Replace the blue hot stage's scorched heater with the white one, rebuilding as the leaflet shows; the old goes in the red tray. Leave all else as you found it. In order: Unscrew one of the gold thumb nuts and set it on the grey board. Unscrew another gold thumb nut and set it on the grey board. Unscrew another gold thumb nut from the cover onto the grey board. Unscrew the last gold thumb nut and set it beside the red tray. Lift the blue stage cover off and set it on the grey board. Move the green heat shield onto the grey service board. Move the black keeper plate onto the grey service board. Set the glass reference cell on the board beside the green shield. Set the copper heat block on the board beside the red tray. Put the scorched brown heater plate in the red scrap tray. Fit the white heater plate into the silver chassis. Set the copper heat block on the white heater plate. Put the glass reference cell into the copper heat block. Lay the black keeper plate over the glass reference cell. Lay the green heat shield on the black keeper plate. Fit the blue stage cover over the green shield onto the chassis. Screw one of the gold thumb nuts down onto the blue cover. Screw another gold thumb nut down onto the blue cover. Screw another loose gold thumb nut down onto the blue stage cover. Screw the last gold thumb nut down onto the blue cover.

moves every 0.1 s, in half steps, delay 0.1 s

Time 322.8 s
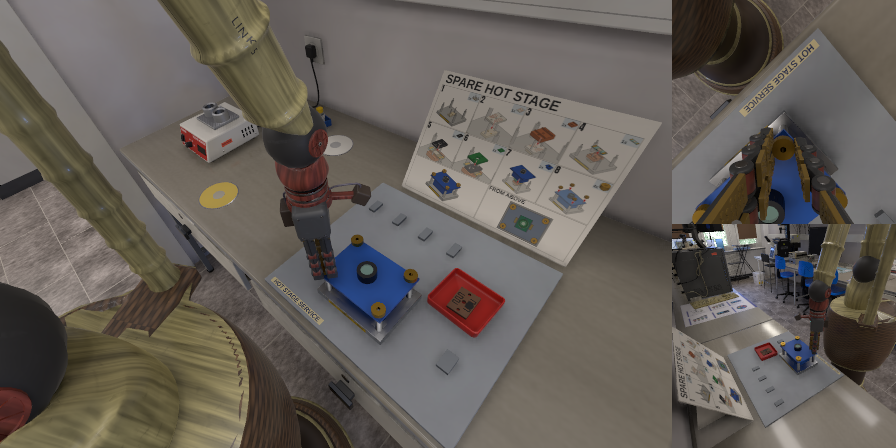C547 R484627342500600500501500600022e457465304

R498500498500618500500
R498500498500618500500
R498500498500616500500
R498500498500616500500
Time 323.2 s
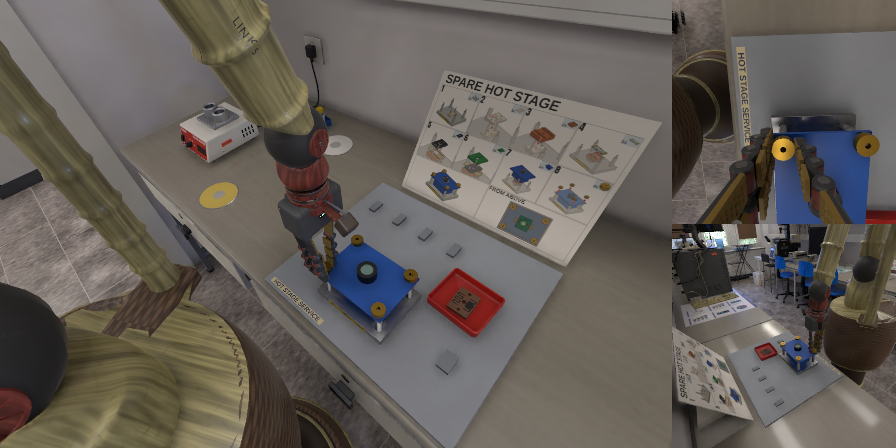C547 R484627342500600500577500564022e457465304

R498500498500618500500
R498500498500618500500
R498500498500618500500
R498500498500618500500
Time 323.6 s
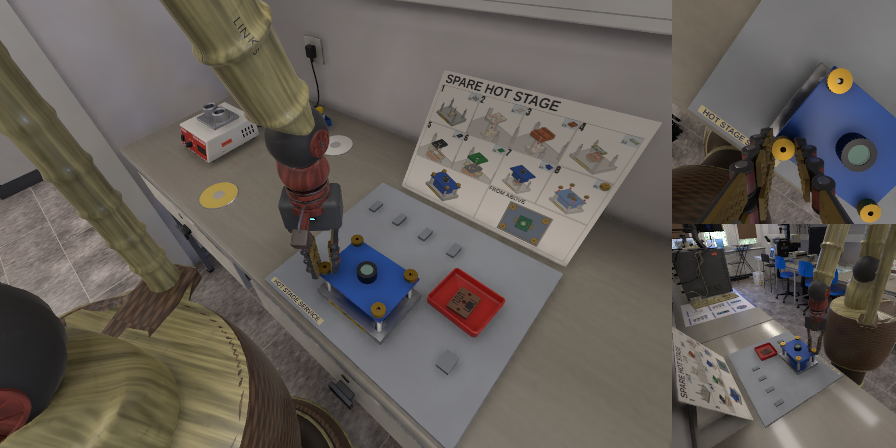C547 R484627342500600500598500483022e457465304

R498500498500618500500
R498500498500616498500
R496500498500616498500
R496500500500618500500
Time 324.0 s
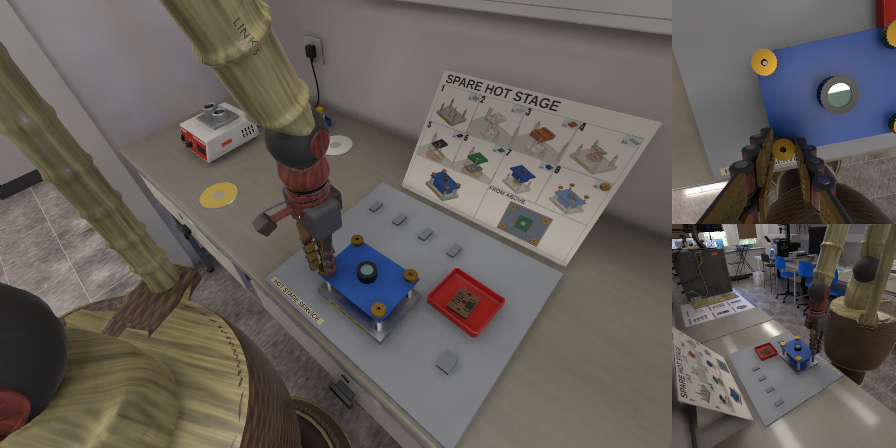C547 R484628341500600500550500414022e457465304

R498500500500618500500
R498500500500618500500
R498500500500618498500
R498500500500618498500
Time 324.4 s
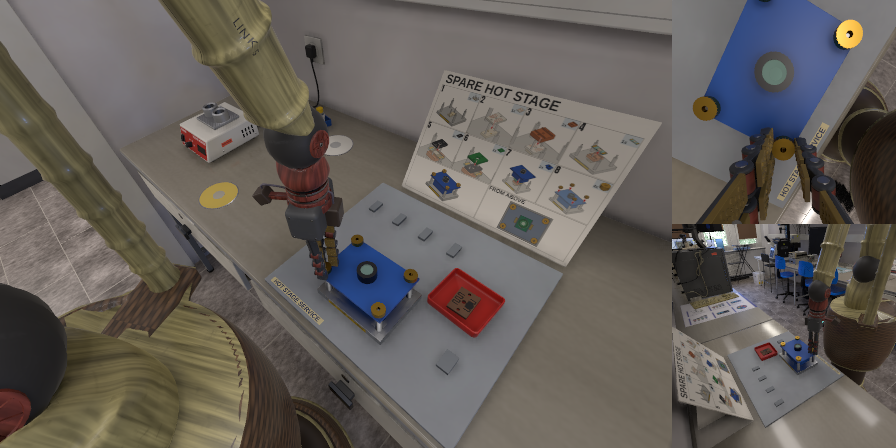C547 R484628341500600500466500406022e457465304

R498500500500616500500
R498500500502616500500
R498500500502618498500
R498500500500618500500
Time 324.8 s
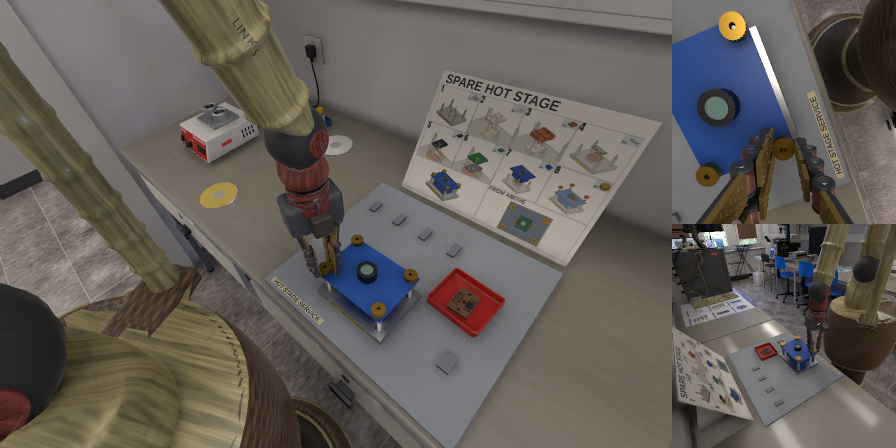C547 R484628342500600500406500465022e457465304

R498500500500610500500
R498498500500570498500
hold
R498498500500504500500
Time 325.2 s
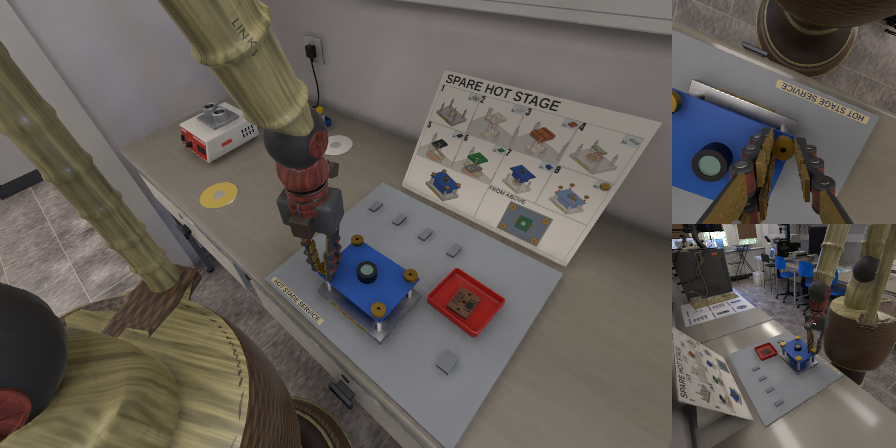C547 R484628342500600500407500536022e457465304

hold
hold
R498500498500498500510
R498500498500494500509
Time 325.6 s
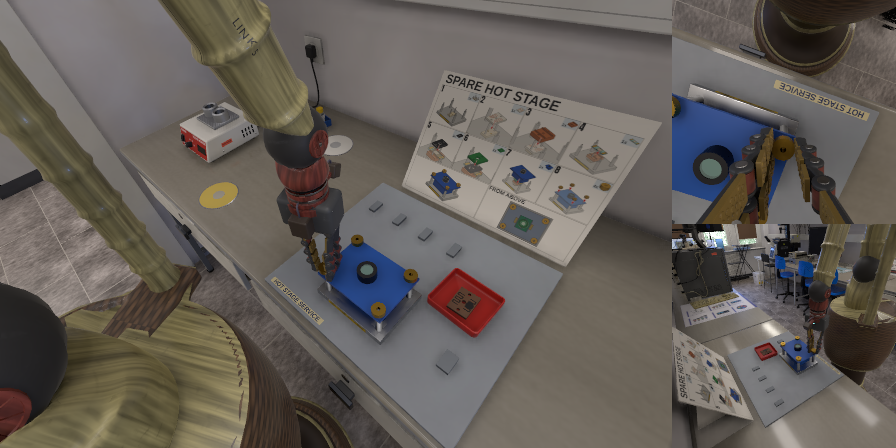C547 R484628342500600500407500538022e457465304

R498498498500478500500
R498498498500456500500
R498498498500424500500
R498498498500396500500
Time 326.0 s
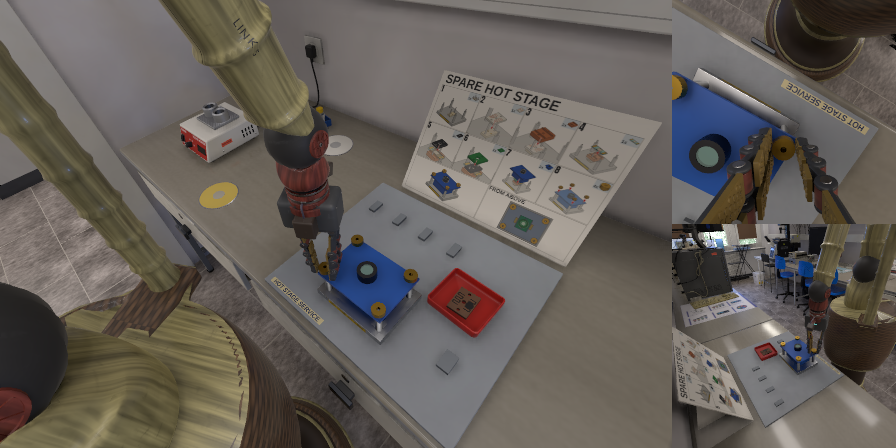C547 R484628342500600500401500514029e457465304

R496498498500384500500
R496498498502382500500
R498496498502382500500
R500496498500382500500
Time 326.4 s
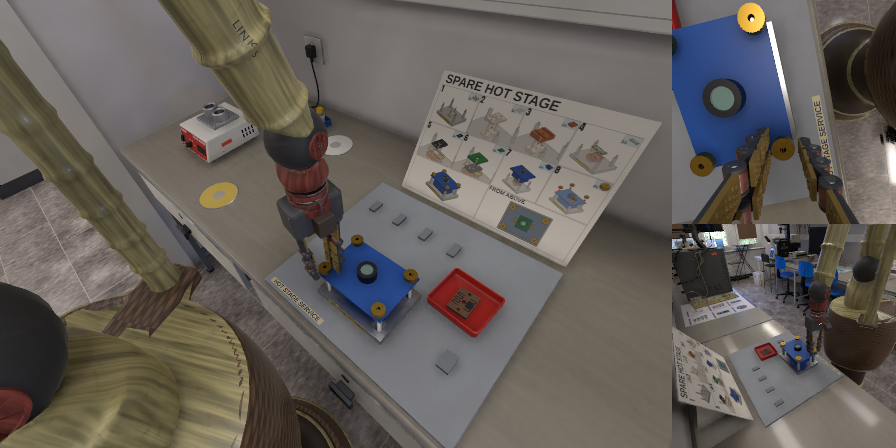C547 R484628342500600500425500434031e457465304

R498496498500380500500
R498496498500382500500
R498496498500382498500
R500498500500382498500
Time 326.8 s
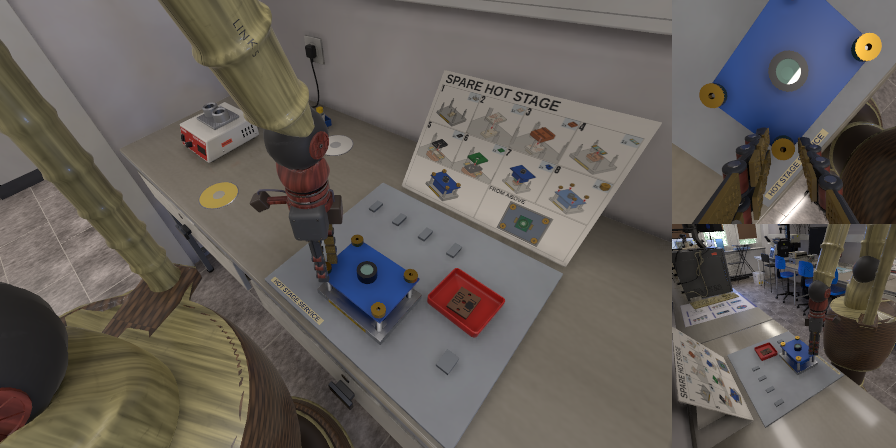C547 R484628341500600500504500400031e457465304

R498498500500382500500
R498496500500382500500
R498496498500382500500
R498498498500382500500
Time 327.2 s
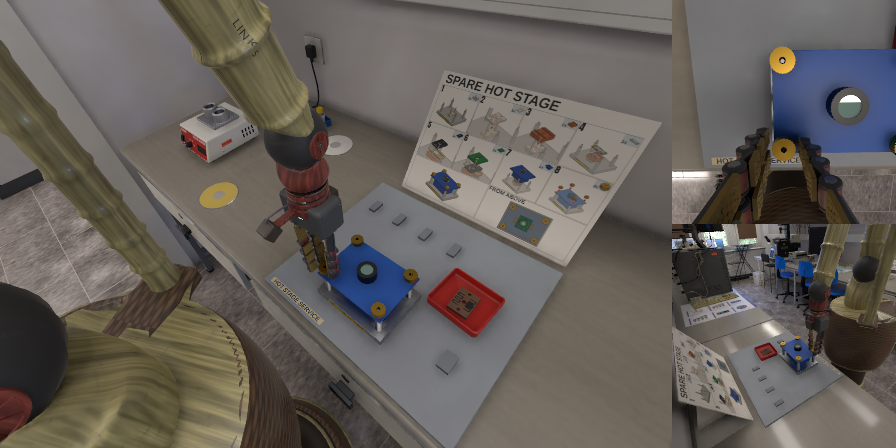C547 R484628342500600500580500440031e457465304

R498498500500382500500
R498496500500380500500
R498496500500380498500
R498498500500382498500
